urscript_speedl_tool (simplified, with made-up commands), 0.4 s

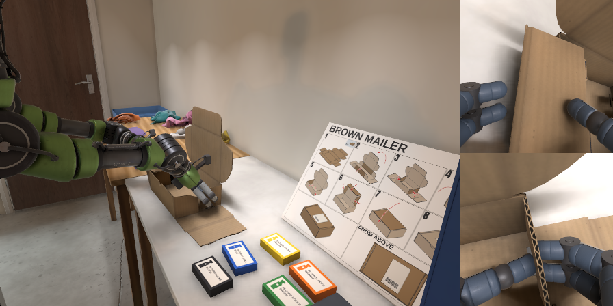R -58 417 767, 56 81 15, 39 -11 -91, 0, tips 0 -7 127, 12 6 130, -12 7 130. L -230 377 953, 74 67 3, 47 -48 -74, 55, tips 0 37 136, 12 -35 137, -12 -35 137. Base. Camera 1222, 0 32 95, 100 1 0

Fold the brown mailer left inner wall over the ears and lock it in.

right: speedl(in_tool([0.000, 0.000, 0.000, 0.00, 0.00, 0.00]), a=5)
right: rq_move(255)
right: set_thumb([0.000, 0.000, 0.000])
right: set_index([0.000, 0.000, 0.000])
right: set_middle([0.000, 0.000, 0.000])
left: speedl(in_tool([0.003, 0.014, 0.019, 0.00, 0.08, 0.01]), a=5)
left: rq_move(225)
left: set_thumb([0.000, -0.046, -0.024])
left: set_index([0.000, 0.038, -0.018])
left: set_middle([0.000, 0.039, -0.018])
set_base([0.000, 0.000, 0.000])
